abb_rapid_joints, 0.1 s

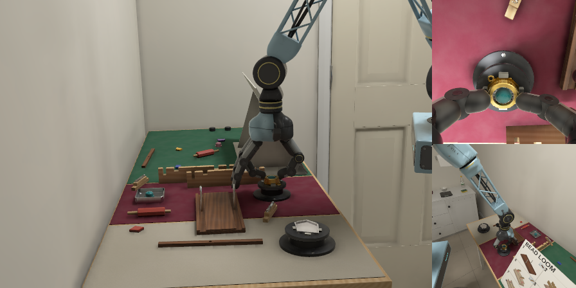R joints -43 26 -20 126 18 30 -11, 522 217 50, 0 0 -100, 94 33 0, 29, tips 0 -28 158, 30 96 176, 0 24 159, -30 96 176. Torso joints 488. Base. Camera 225 1454 468, 33 -91 -25, -94 -33 -4
MoveAbsJ [-42.6,26.4,-20.4,126.1,18.2,30.2,-11.0], vmax, fine, tool0;
g_MoveTo 29.3;
Set_thumb [0.0,-28.2,157.9];
Set_index [30.3,95.5,175.7];
Set_middle [0.0,24.3,159.4];
Set_ring [-30.3,95.5,176.1];
Set_torso [488.0];
Set_base [0.0,0.0,0.0];

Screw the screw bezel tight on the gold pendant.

MoveAbsJ [-42.6,26.6,-20.3,126.1,18.1,30.2,-11.3], vmax, fine, tool0;
g_MoveTo 30.9;
Set_thumb [0.0,-29.2,157.9];
Set_index [30.3,96.3,175.7];
Set_middle [0.0,25.4,159.4];
Set_ring [-30.3,97.1,175.0];
Set_base [0.1,0.0,0.0];
